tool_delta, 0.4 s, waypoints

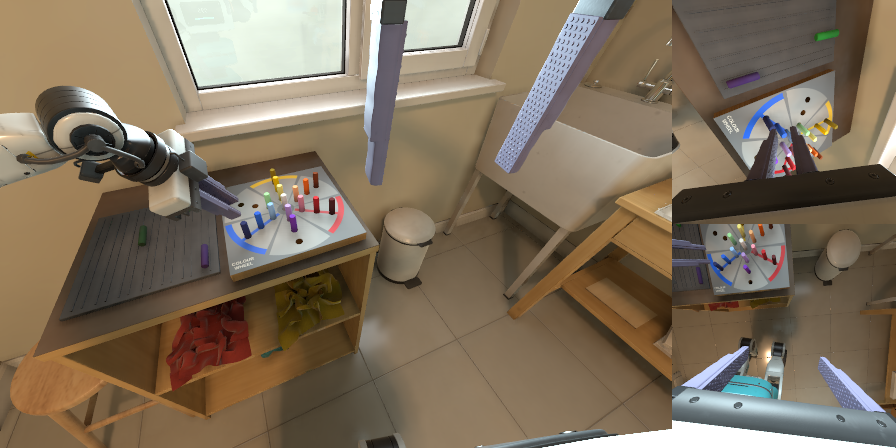R 105 127 210, 0 100 0, 99 0 15, 128. L -216 337 386, 23 86 46, -29 -39 88, 24. Base. Camera 450, 0 71 70, 100 0 0

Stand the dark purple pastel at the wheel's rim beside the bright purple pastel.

R500500499 L536483471500536588500 B500500500
